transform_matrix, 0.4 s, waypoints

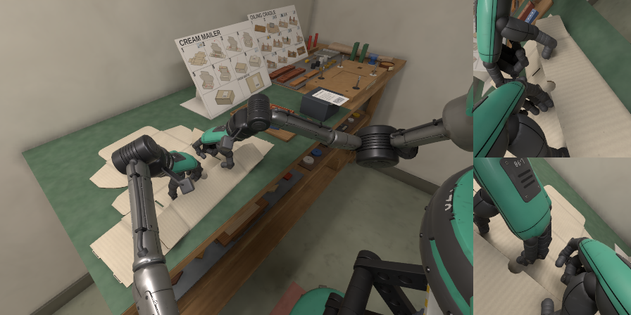R 562 -50 41, 8 3 -100, 99 15 9, 31, tips 15 15 107, 16 78 108, 6 44 74, -10 40 66, -21 39 60. L 578 45 17, 17 1 -98, -7 100 0, 64, tips 12 -9 124, 19 -87 124, 4 -88 125, -12 -89 121, -28 -90 109. Base. Camera 213 290 477, 47 -60 -65, -79 -61 -1
right matrix: -0.147 0.985 0.085 0.562 0.989 0.146 0.028 -0.050 0.015 0.088 -0.996 0.041; gripper: 0.031; thumb: 0.015 0.015 0.107; index: 0.016 0.078 0.108; middle: 0.006 0.044 0.074; ring: -0.010 0.040 0.066; little: -0.021 0.039 0.060
left matrix: -0.982 -0.075 0.174 0.578 -0.074 0.997 0.011 0.045 -0.174 -0.002 -0.985 0.017; gripper: 0.064; thumb: 0.012 -0.009 0.124; index: 0.019 -0.087 0.124; middle: 0.004 -0.088 0.125; ring: -0.012 -0.089 0.121; little: -0.028 -0.090 0.109
base: 0.000 0.000 0.000

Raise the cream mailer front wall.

right matrix: -0.147 0.985 0.085 0.524 0.989 0.146 0.028 -0.052 0.015 0.088 -0.996 0.056; gripper: 0.028; thumb: 0.016 0.018 0.106; middle: 0.006 0.044 0.075; ring: -0.010 0.040 0.065
left matrix: -0.986 -0.071 0.151 0.579 -0.067 0.997 0.031 0.049 -0.153 0.020 -0.988 -0.006; gripper: 0.066; thumb: 0.015 -0.007 0.124; index: 0.021 -0.087 0.126; middle: 0.004 -0.087 0.125
base: 0.001 0.000 0.001
